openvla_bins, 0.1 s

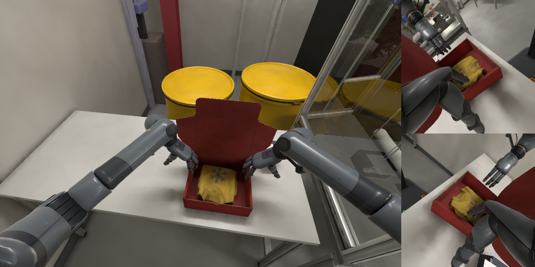R 246 168 715, 19 70 69, -97 2 24, 96, tips 17 -13 122, 29 105 124, 6 107 124, -18 107 121. L -88 138 748, -19 67 72, -97 -24 -3, 96, tips 17 13 122, 29 -102 125, 6 -107 125, -18 -107 121. Base. Head 7 46. Camera 768, 0 -70 -72

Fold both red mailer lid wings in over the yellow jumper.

128 126 126 128 127 129 254 128 128 128 128 128 128 128 128 128 128 128 128 128 126 127 127 129 127 255 128 128 128 128 128 128 128 128 128 128 128 128 128 128 128 128 128
